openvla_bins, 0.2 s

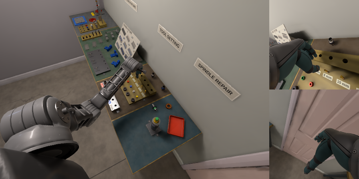R 345 454 55, 0 56 83, 89 -37 25, 96, tips 15 -12 123, 21 106 124, 4 106 125, -13 107 122. L 29 -111 916, 0 56 83, -32 78 -53, 30, tips 15 -24 125, 24 -69 126, 6 -69 125, -10 -40 66. Base. Head 63 56. Camera 784, 0 -56 -83

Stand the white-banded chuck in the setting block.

128 128 128 128 128 128 255 128 128 128 128 128 128 128 128 128 128 128 128 162 119 139 127 119 114 80 128 128 128 128 128 128 128 128 128 128 128 128 128 128 128 128 128
